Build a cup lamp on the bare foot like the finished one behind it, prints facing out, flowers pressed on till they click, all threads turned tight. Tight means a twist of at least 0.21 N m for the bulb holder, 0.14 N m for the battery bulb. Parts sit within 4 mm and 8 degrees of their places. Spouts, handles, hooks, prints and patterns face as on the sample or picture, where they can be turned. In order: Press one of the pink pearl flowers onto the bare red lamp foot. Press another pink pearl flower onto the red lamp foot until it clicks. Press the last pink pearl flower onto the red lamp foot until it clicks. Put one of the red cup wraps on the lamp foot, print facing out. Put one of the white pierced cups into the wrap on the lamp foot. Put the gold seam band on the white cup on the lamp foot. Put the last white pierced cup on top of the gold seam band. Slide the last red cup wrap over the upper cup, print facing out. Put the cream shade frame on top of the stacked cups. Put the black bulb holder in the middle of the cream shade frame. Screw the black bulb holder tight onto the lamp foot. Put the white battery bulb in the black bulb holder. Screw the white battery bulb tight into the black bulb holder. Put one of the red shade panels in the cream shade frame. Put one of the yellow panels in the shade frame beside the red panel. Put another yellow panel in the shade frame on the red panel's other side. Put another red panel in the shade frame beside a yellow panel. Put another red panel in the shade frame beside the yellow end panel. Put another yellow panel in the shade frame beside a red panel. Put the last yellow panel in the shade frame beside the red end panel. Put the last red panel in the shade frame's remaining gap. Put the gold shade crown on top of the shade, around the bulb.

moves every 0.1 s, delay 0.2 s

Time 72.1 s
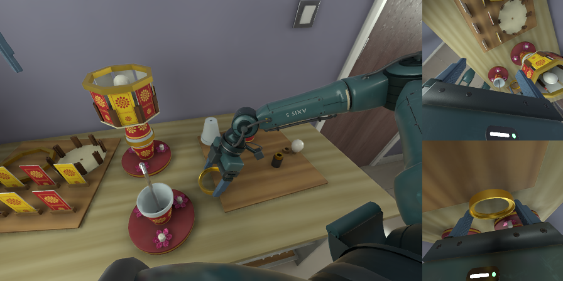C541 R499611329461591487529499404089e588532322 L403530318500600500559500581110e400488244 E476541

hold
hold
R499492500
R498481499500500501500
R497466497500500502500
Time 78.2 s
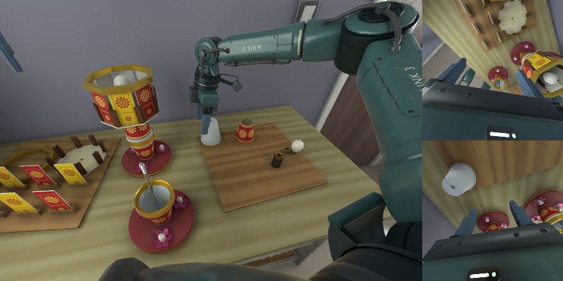C541 R493587369490599496524498403072e560518329 L403530318500600500559500581110e400488244 E476541

R511512535503500494500
R506511522502500497500
R502508511
hold
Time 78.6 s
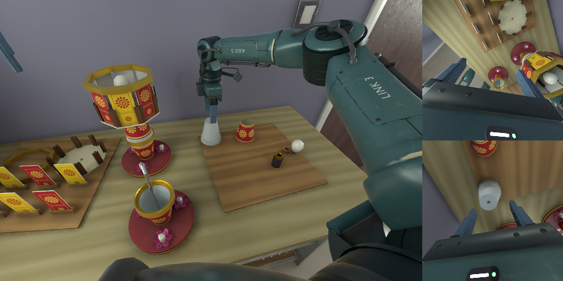C541 R499592385500600499524499403072e549524331 L403530318500600500559500581110e400488244 E476541

hold
hold
hold
R500506500500500500490
R500513499
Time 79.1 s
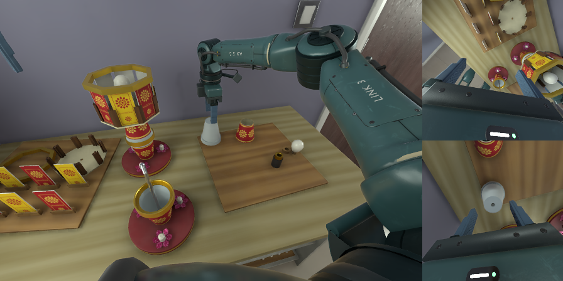C541 R499592385500600500524500403072e549525331 L403530318500600500559500581110e400489244 E476541

R500519499e498505501
R500521500
R500520500
R500516500
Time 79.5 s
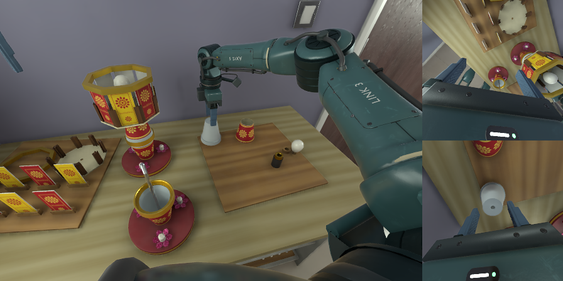C541 R499598385500600500524500403062e548527331 L403531318500600500559500581110e400488244 E476541

R500508500
hold
hold
R500500500500500500489
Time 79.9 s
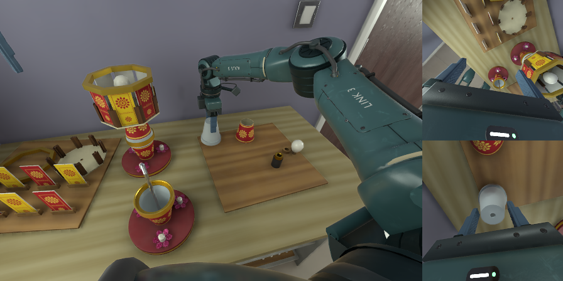C541 R499603385500600499524500403062e548529332 L403531318500600500559500581110e400489244 E476541

hold
hold
hold
hold
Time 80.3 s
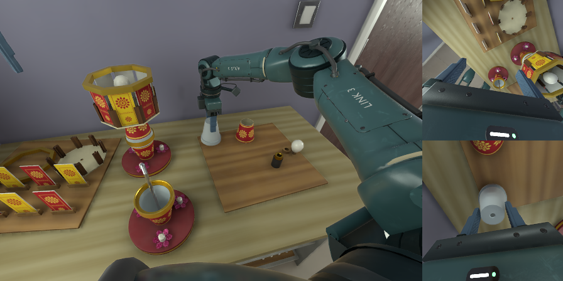C541 R499603385500600499524500403053e548529332 L403531318500600500559500581110e400489244 E476541

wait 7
R500495500
R500491500
R500488500
R500490500
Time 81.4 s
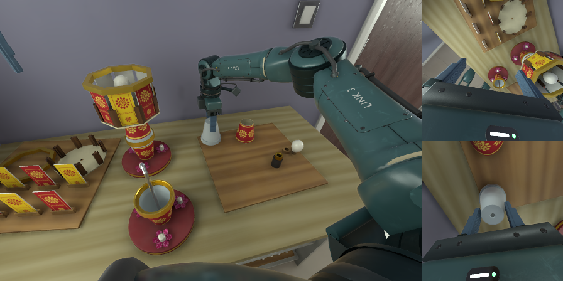C541 R499601385500600500524500403051e548529331 L403531318500600500559500581110e400489244 E476541

R500494500
hold
hold
R499492498
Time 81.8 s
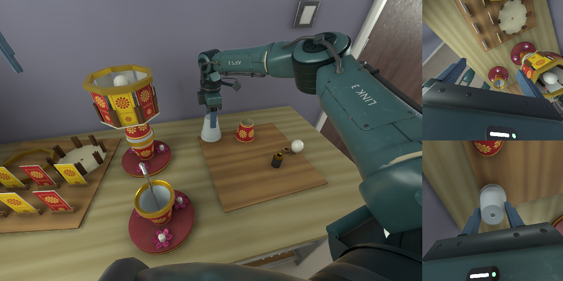C541 R499599385500600499524500403051e548527331 L403531318500600500559500581110e400489244 E476541

R498482495
R495470487
R492462479
R488456471
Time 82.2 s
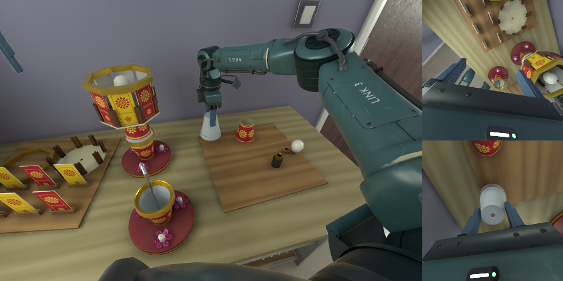C541 R498594384500600500524500403051e550523330 L403531318500600500559500581110e400489244 E476541

R486455465
R485455460e506468488
R484458458
R483461456
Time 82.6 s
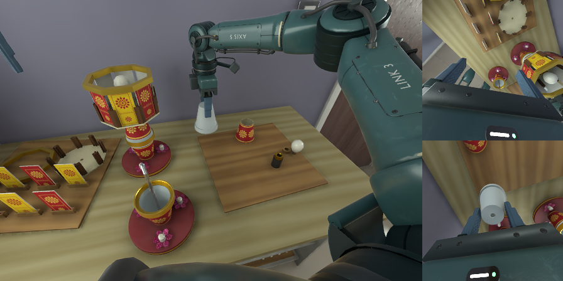C541 R493576371500600500524500403051e554511326 L403531318500600500559500581110e400489244 E476541

R481462454
R481465453
R480468450
R480472448
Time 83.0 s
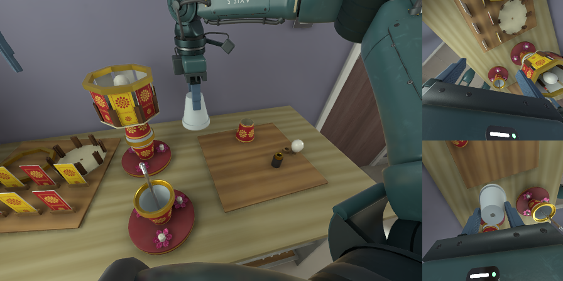C541 R486559352500600500524500403051e554500321 L403530318500600500559500581110e400488244 E476541

R479474447500501500500e489477484
R478478446e486477483
R478482445e484480484
R479489447e483484486
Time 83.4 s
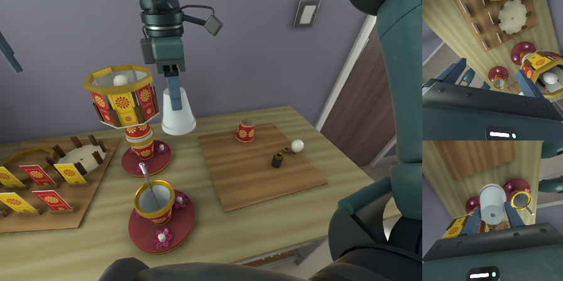C541 R477547330500600500523500403051e550491315 L403530318500600500559501581110e400488244 E476541

R480494449e482487486
R484502460e485492490
R489511473e488497496
R494525487e492503503
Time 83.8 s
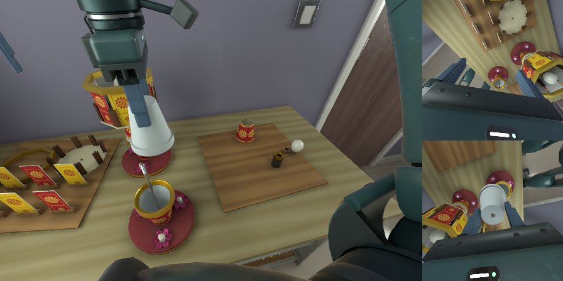C541 R469543308500600500523500403051e543485309 L402530318500600500559500581110e400489244 E476541

R498537496e494508508
R500544500e495512510
R500543500e494512510
R500534500e494510507
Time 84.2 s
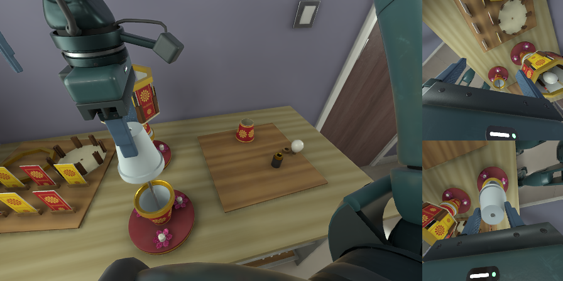C541 R467555303500600499523499403051e540488311 L403531318500600500559500581110e400489244 E476541

R500522500
R501511501
hold
R500500500
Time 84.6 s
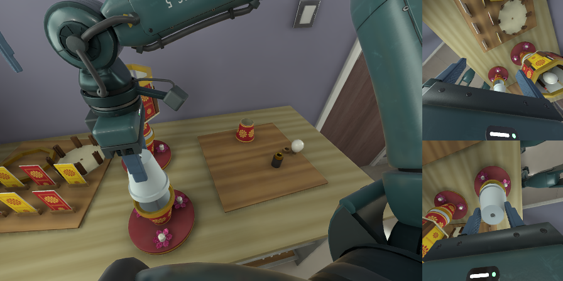C541 R467567303500600499523499403051e538491313 L403530318500600500559500581110e400488244 E476541

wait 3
R500501500
R500503500
R500505500499500499500
R500505500
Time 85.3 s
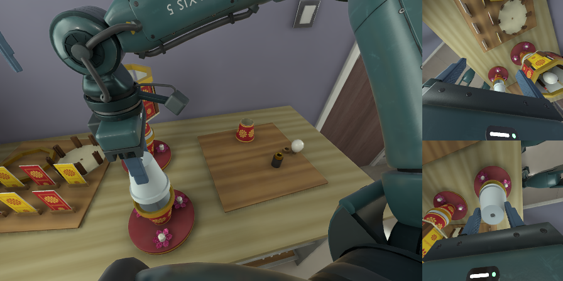C541 R467568303500600499523499403051e538491314 L403530318500600500559500581110e400488244 E476541

R500505500
R500506500
R500506500
R500505500
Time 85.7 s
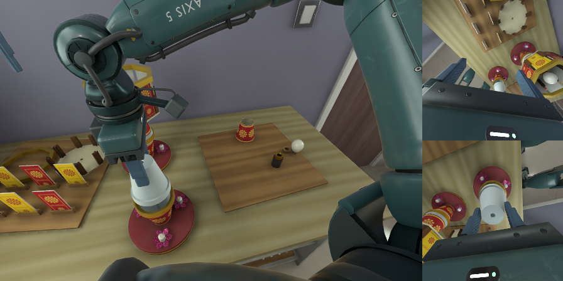C541 R467570303501600498523498403051e537492314 L403530318500600500559500581110e400488244 E476541

R500504500
hold
hold
hold
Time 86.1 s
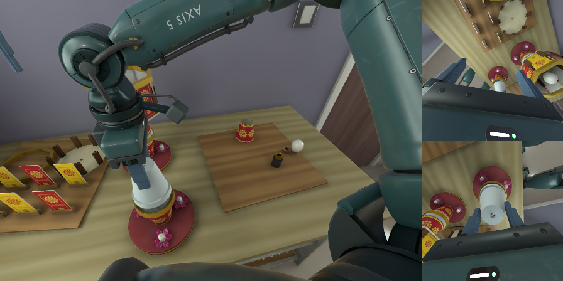C541 R467572303501600498523498403051e537493315 L403530318500600500559500581110e400488244 E476541

R500506500
R500511500
R500513500
R500510500500500500525
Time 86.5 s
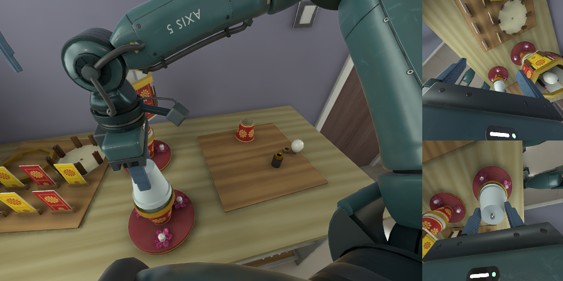C541 R467574303501600498523498403051e536493315 L403530318500600500559500581110e400488244 E476541

hold
R500502500
hold
hold
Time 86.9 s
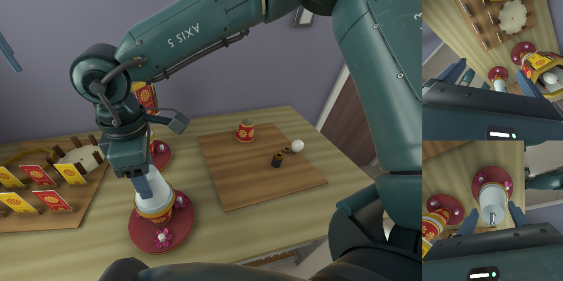C541 R467577303501600498523498403075e535494316 L403530318500600500559500581110e400488244 E476541

hold
hold
hold
R500492500
R500483501
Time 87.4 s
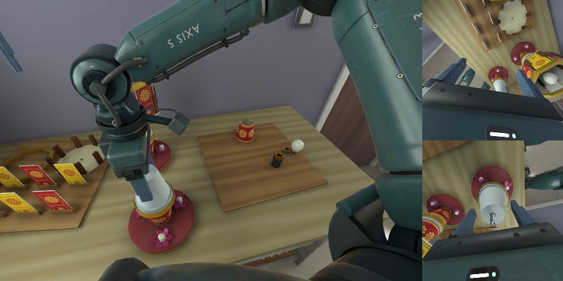C541 R467577303501600498523498403076e535494316 L403530318500600500559500581110e400488244 E476541

R502476503
R505477506
R513484516e518495499
R522495528500500500460
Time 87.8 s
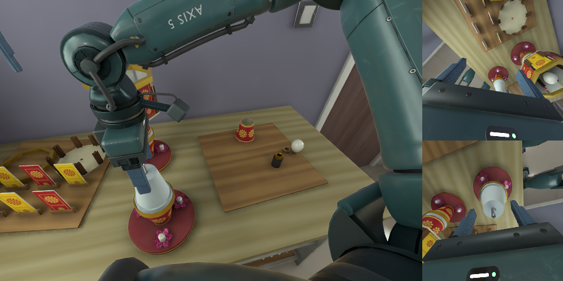C541 R468569304501600498523498403076e539492315 L403530318500600500559500581110e400488244 E476541

R530503539500500500460
R535507545500500500460
R537510547500500500460
R537511547501500500460e533513506
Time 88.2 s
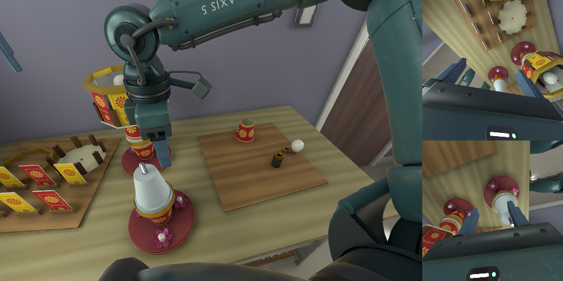C541 R479568319500600498523498403054e552495318 L403530318500600500559500581110e400488244 E476541

R538512548501500500465e531513504
R537512547
R537514547
R537515547
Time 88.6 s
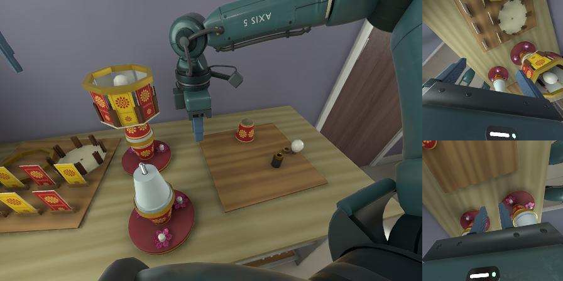C541 R496574341500600499523499403014e565502320 L403530318500600500559500581110e400488244 E476541

R537515548e521525506
R536515547
R536516546500499500500
R536516547
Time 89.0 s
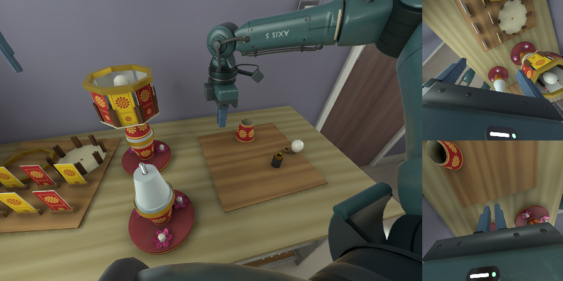C541 R510580359500600499523499403010e574511323 L403530318500600500559500581110e400489244 E476541

R536517546
R535518545
R532519541
R526518534
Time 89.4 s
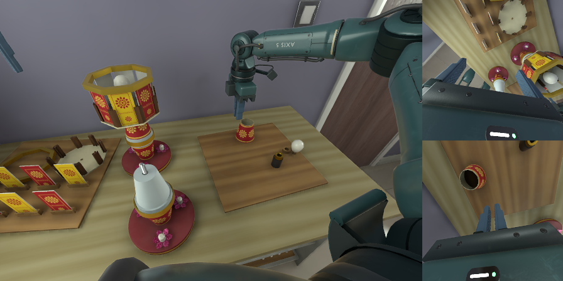C541 R525587378500600499524499403010e576519325 L403530318500600500559500581110e400489244 E476541

R517515524
R510512515
R504506507
R501502502501500500500
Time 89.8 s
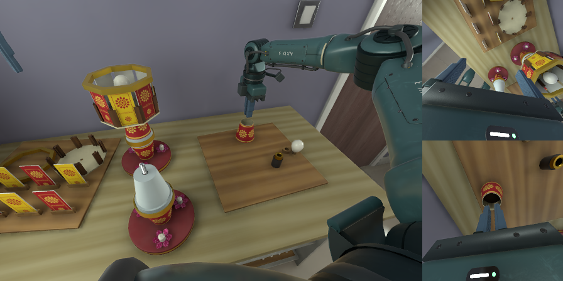C541 R533594389500600499524499403010e573525327 L403530318500600500559500581110e400488244 E476541

hold
hold
hold
hold
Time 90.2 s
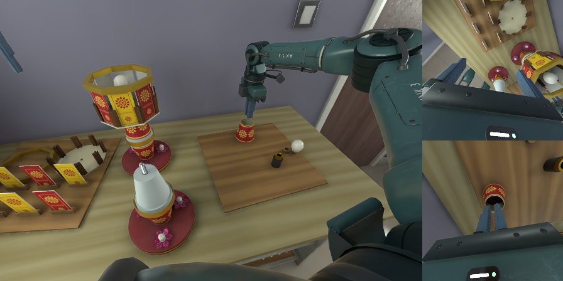C541 R534594390500600500524500403010e573525327 L403530318500600500559500581110e400489244 E476541

R499507498
R499514496
R500518496
R501516498500500500514
R500510500
R500504500
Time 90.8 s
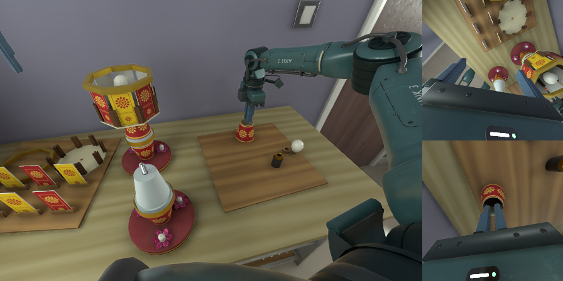C541 R534600389500600500524500403010e574528328 L403530318500600500559500581110e400489244 E476541

hold
hold
hold
R500496500
R500491500
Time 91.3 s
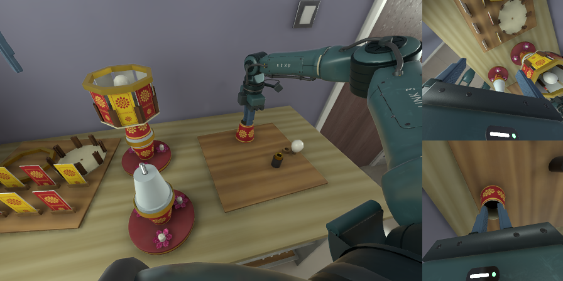C541 R534601389500600500524500403023e574528328 L403530318500600500559500581110e400489244 E476541

R500488500
R500490500
R500494500
hold
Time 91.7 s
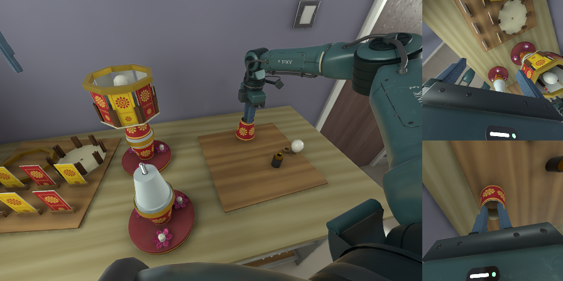C541 R534598389500600500524500403023e574526327 L403530318500600500559500581110e400489244 E476541

hold
hold
R496493496
R492484491500499500500
R485473482
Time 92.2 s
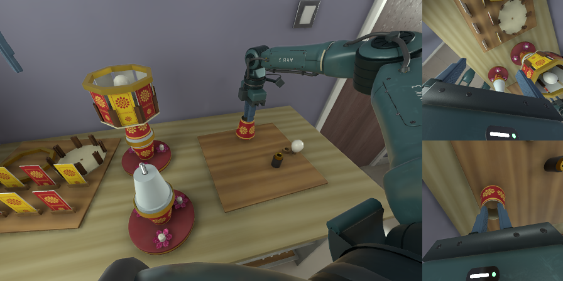C541 R533595387500600500524500403023e574526327 L403530318500600500559500581110e400489244 E476541

R479467474500498500500
R473462466500498500500
R469460461500498500500
R467460459500498500500e498475492
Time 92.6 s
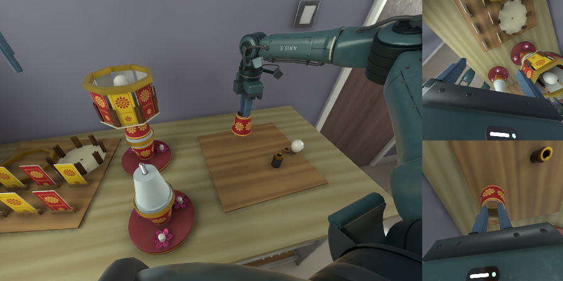C541 R525583378500600500526500404023e577519324 L403530318500600500559500581110e400489244 E476541

R466461457499497500500e494475493
R466464457e491478494
R466467457499498500500e488479494
R465467455500498500500
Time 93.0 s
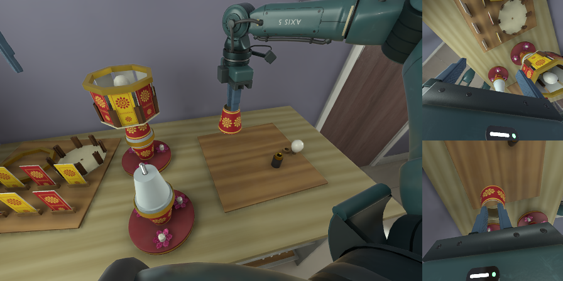C541 R511567360500600500530500404023e576509321 L403531318500600500559500581110e400489244 E476541

R464469455500497500500
R463471453499497500500
R462474453499498500500
R462476453499498500500e472477492
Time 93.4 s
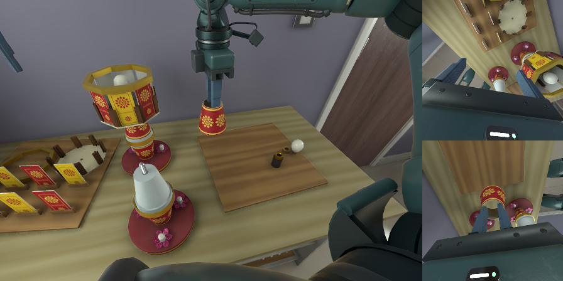C541 R497554341500600500533500406023e568500319 L403530318500600500559500581110e400488244 E476541

R462478452500497500500e469477490
R461481451e467480489
R461484451500498501500e465483488
R464489455499498501500e466486488
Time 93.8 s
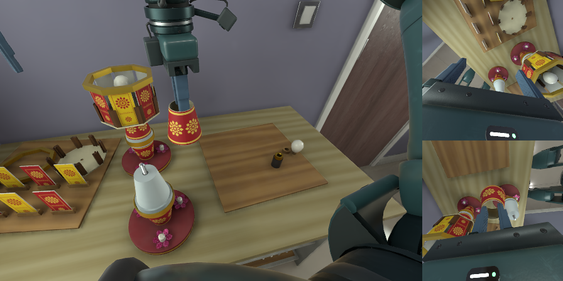C541 R481545321501600500536500407023e555491315 L403531318500600500559500581110e400489244 E476541

R468495460499498500500e469489489
R478508473
R488520485
R496533495
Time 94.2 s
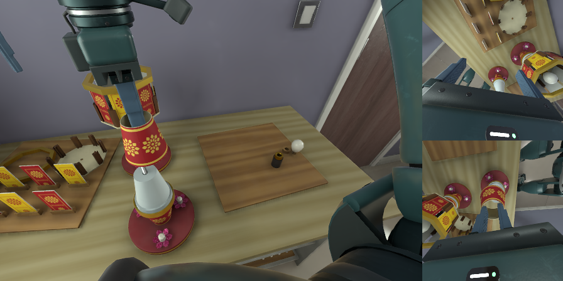C541 R468543304501600500538499408023e543486311 L403530318500600500559500581110e400489244 E476541

R499540499
R500535500
R500525500
R500512501
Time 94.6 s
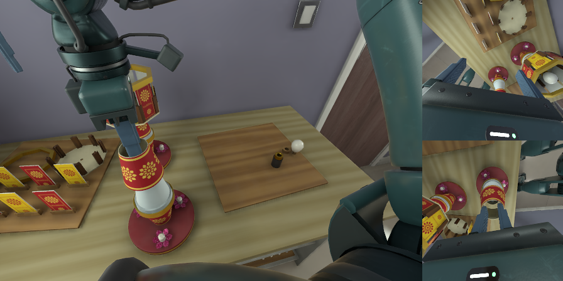C541 R467558303501600499538499408023e540491314 L403530318500600500559500581110e400488244 E476541

hold
R500500500
Re501497498
hold
hold
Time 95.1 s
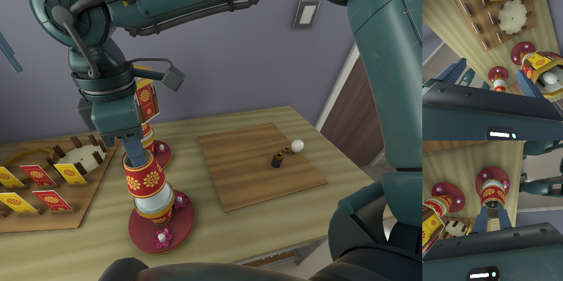C541 R467560303501600499538499408023e540492314 L403530318500600500559500581110e400488244 E476541

hold
R501505501
R502511501499500501500
R502517501
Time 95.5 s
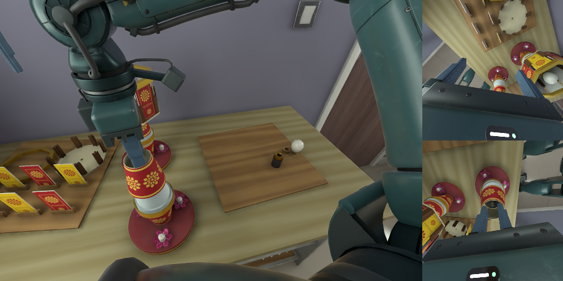C541 R467562303500600499538499408023e540491314 L403530318500600500559500581110e400489244 E476541

R501519501
R500518500
R500513500
R500507500
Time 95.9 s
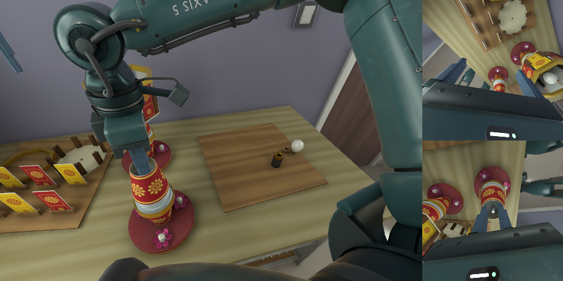C541 R467568303500600498538498408023e539494316 L403531318500600500559500581110e400489244 E476541

hold
hold
R500500500500500500490
R500500500500500500490
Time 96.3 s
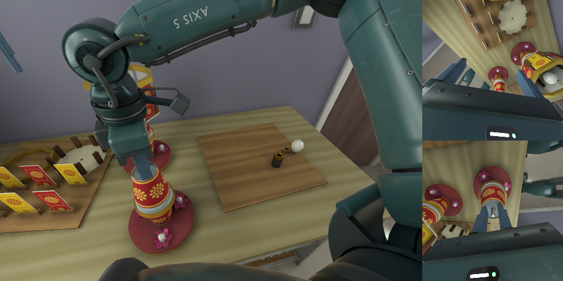C541 R467570303500600498538498408023e539495317 L403530318500600500559500581110e400489244 E476541

R500500500500500500496
R500500500500500500503
hold
hold
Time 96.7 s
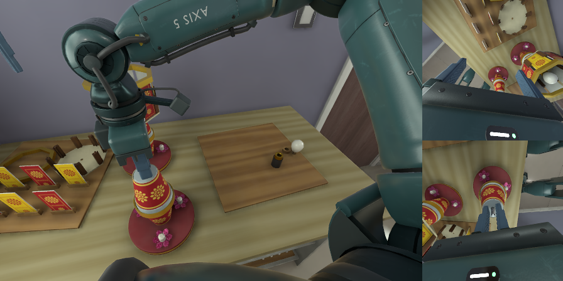C541 R467570303500600498538498408016e539495317 L403530318500600500559500581110e400489244 E476541

R500492500
R500483500
R502474501
R508471504e512489493
R520474511
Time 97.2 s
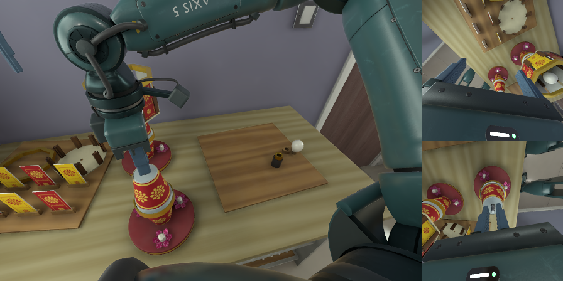C541 R468564303500600498538499408016e541493316 L403530318500600500559500581110e400489244 E476541

R534481519
R546487525
R552490529501500499500
R554494529e553510497
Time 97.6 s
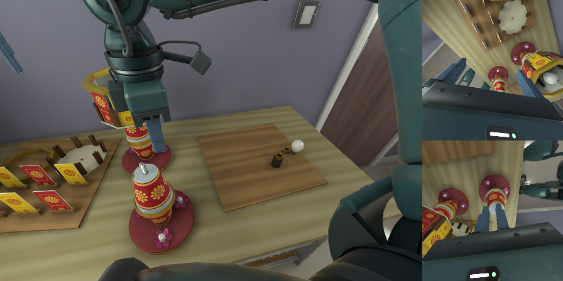C541 R480555310499600498538499408016e556492316 L403531318500600500559500581110e400489244 E476541

R553496529e552512494
R550498527e547515493
R543499524e538516494
R531500517e527513495
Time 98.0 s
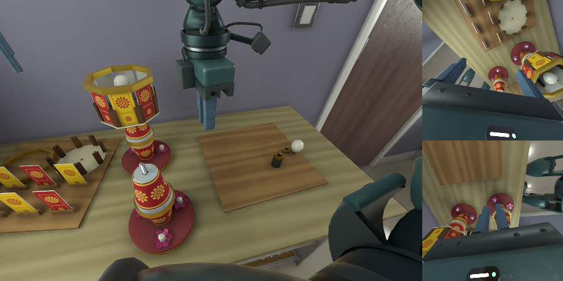C541 R502553323499600499538499408016e577498314 L403530318500600500559500581110e400489244 E476541

R520501511e516508496
R510501505
hold
hold
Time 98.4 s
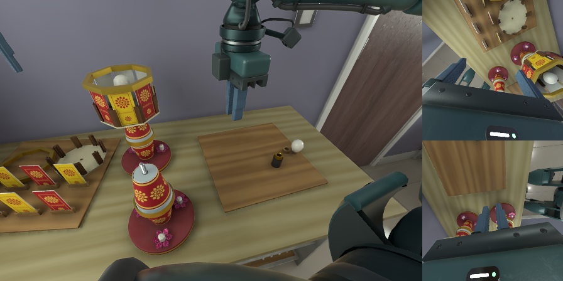C541 R512553328500600499538499408016e585501312 L403530318500600500559500581110e400489244 E476541

hold
hold
B500500499
B500504490
B500511473
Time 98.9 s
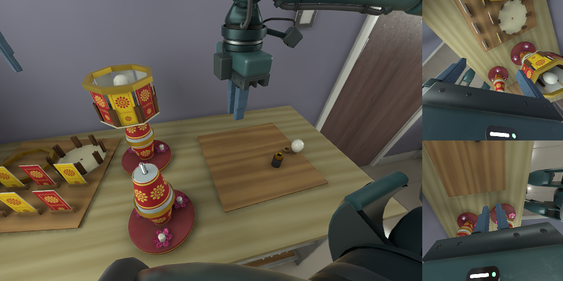C541 R512553328500600499538499408016e585501312 L403530318500600500559500581110e400488244 E476541

B499519454
B499524442
B500526438
B500525442
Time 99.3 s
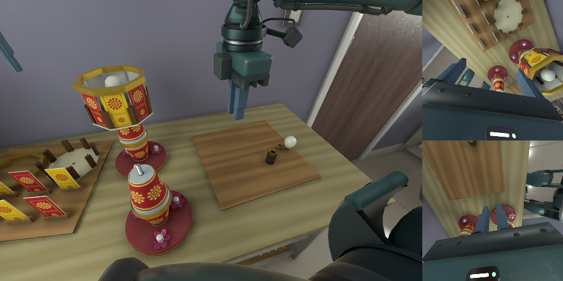C541 R512553328500600499538499408016e586501310 L403530318500600500559500581110e399488246 E476541

B500520454
B500512471
hold
hold
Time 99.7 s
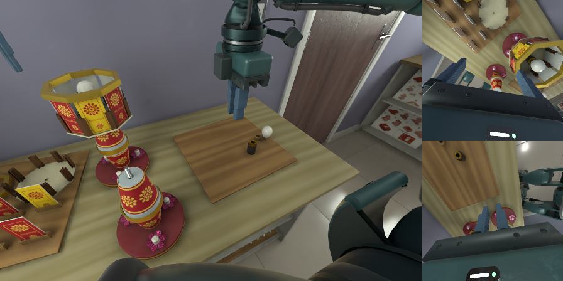C541 R512553328500600499538499408016e586501312 L403530318500600500559500581110e400489244 E476541

hold
hold
hold
hold
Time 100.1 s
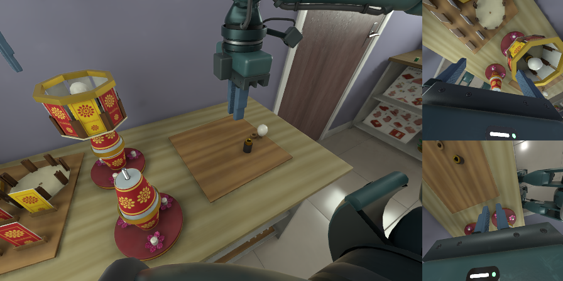C541 R512553328500600499538499408016e585501312 L403530318500600500559500581110e400488244 E476541

E506500
E527500
E558500
E587500
E601500
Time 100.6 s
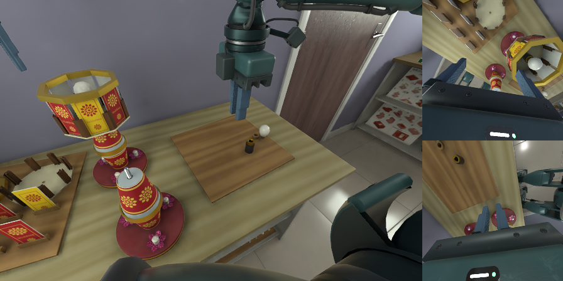C541 R517553327500600499533499406016e590501308 L407530323500600500563500578110e401488249 E479541

E593500
E564500
hold
hold
